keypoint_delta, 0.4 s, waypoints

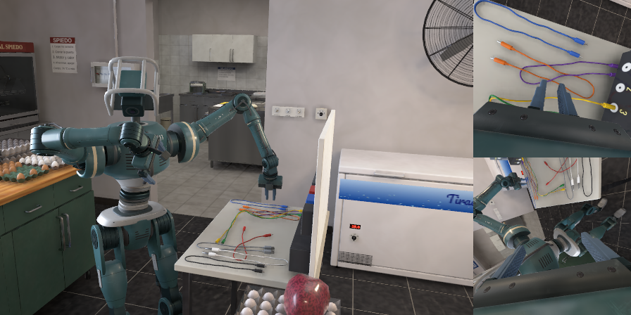R -256 360 1317, 18 62 76, -18 78 -60, 110. L 181 673 1911, 8 94 34, 98 0 -22, 23. Base. Camera 771, 1 24 97, 100 -2 0

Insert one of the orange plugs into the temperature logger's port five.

R500500500 L486504537451499521455499472
